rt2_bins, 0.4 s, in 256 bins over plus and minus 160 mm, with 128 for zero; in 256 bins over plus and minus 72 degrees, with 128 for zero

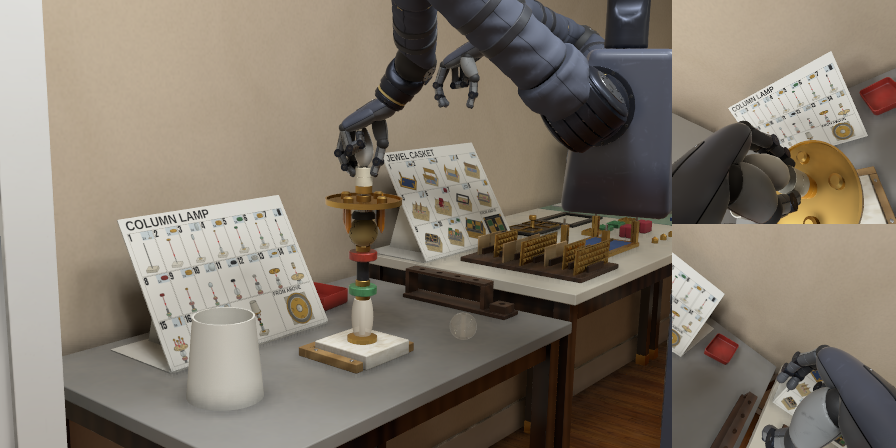R 427 -214 474, 0 0 -100, 98 -22 0, 50, tips 15 14 124, 24 79 125, 6 79 125, -10 40 67, -21 39 60. L 485 121 362, -1 -1 -100, -100 -7 1, 23, tips 14 -26 124, 24 -64 126, 7 -65 126, -10 -43 56, -22 -42 51. Base. Camera -208 1562 560, 45 -87 -19, -89 -46 0

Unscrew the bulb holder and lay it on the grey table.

0 128 128 128 128 128 128 121 128 128 128 128 128 128 128 128 128 128 128 128 128 128 128 128 128 128 128 128 212 234 129 128 127 128 128 128 128 128 128 128 128 128 128 128 128 128 128 128
